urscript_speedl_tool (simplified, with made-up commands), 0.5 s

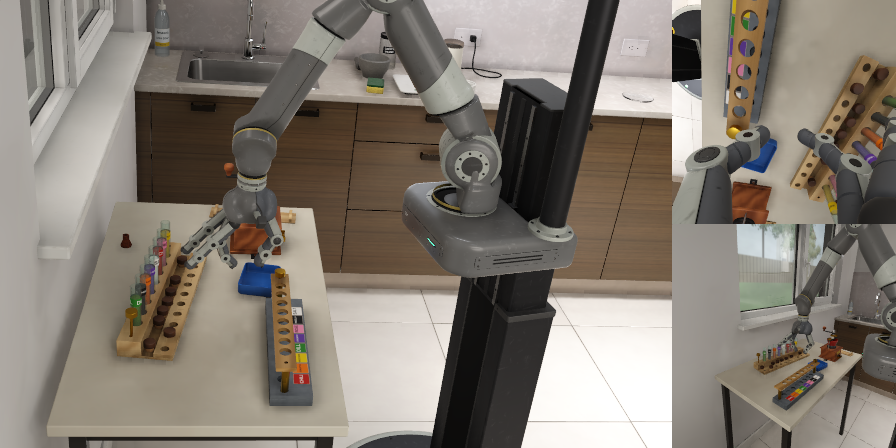R -116 893 1555, -3 100 2, -96 -2 -28, 36, tips 0 -31 176, 30 123 158, 0 28 178, -30 124 158. Base. Camera 1059, 4 45 89, 100 -9 0

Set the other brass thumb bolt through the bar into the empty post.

speedl(in_tool([0.067, 0.233, 0.013, -0.01, 0.03, -0.61]), a=5)
rq_move(194)
set_thumb([0.000, 0.000, 0.000])
set_index([0.000, 0.002, -0.002])
set_middle([0.000, 0.000, 0.000])
set_ring([0.000, 0.000, 0.000])
set_base([0.000, 0.000, 0.000])
